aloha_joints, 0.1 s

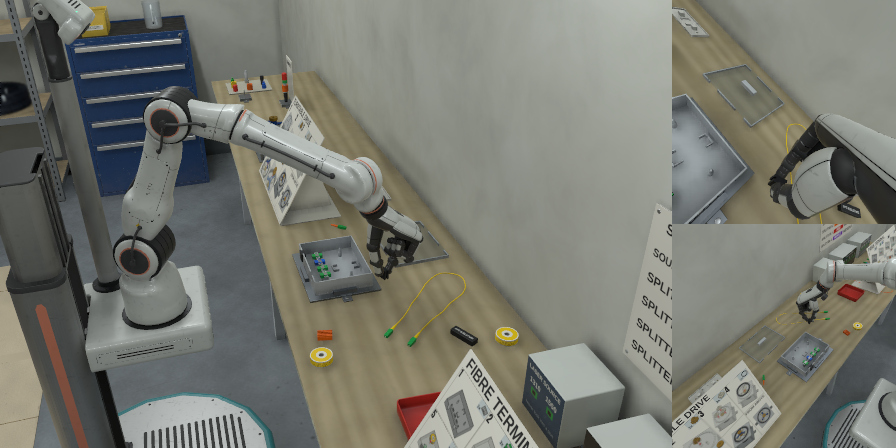R joints 23 14 101 13 55 -69, 613 -140 92, -16 1 -99, 95 28 -15, 0, tips 21 52 176, 23 80 178, 9 64 89, -15 61 80, -31 59 72. Torso joints 405. Base. Camera 189 -1406 952, 21 85 -48, 97 -25 -4
[0.401, 0.247, 1.763, 0.226, 0.957, -1.202, 0.00, 0.021, 0.052, 0.176, 0.023, 0.080, 0.178, 0.009, 0.064, 0.089, -0.015, 0.061, 0.080, -0.031, 0.059, 0.072, 0.405, 0.000, 0.000, 0.000]

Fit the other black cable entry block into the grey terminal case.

[0.373, 0.096, 1.944, 0.216, 0.884, -1.072, 0.00, 0.022, 0.063, 0.173, 0.025, 0.069, 0.174, 0.009, 0.064, 0.089, -0.015, 0.061, 0.079, -0.030, 0.059, 0.073, 0.405, 0.000, 0.000, 0.000]
